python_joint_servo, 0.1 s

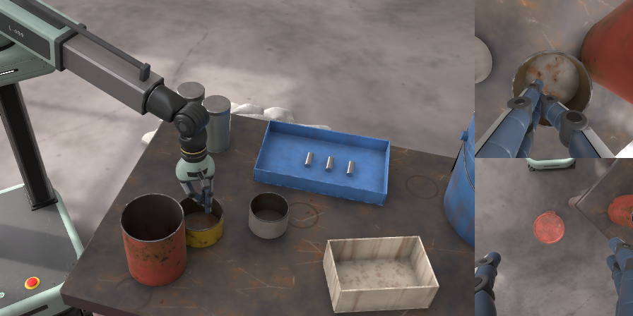R joints -16 108 235 0 -108 -74, 650 1 1154, 0 0 -100, 0 100 0, 126, tips 0 -75 146, 12 74 147, -12 74 147. L joints 31 78 204 4 -73 48, 601 478 823, 11 -2 -99, -17 -98 0, 0, tips 0 -18 143, 12 -21 158, -12 -22 158. Torso joints 690. Camera 1403 112 1813, -62 37 -69, 49 87 3
right.servo_j([-0.276, 1.880, 0.235, -0.001, -1.879, -1.295])
right.gripper.move(0.126)
right.move_thumb(0.000, -0.075, 0.146)
right.move_index(0.012, 0.074, 0.147)
right.move_middle(-0.012, 0.074, 0.147)
left.servo_j([0.538, 1.355, 0.204, 0.075, -1.270, 0.838])
left.gripper.move(0.000)
left.move_thumb(0.000, -0.018, 0.143)
left.move_index(0.012, -0.021, 0.158)
left.move_middle(-0.012, -0.022, 0.158)
torso.move(0.690)

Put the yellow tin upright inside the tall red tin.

left.servo_j([0.546, 1.319, 0.214, 0.077, -1.235, 0.822])
left.move_thumb(0.000, -0.034, 0.128)
left.move_index(0.012, -0.012, 0.157)
left.move_middle(-0.012, -0.016, 0.157)
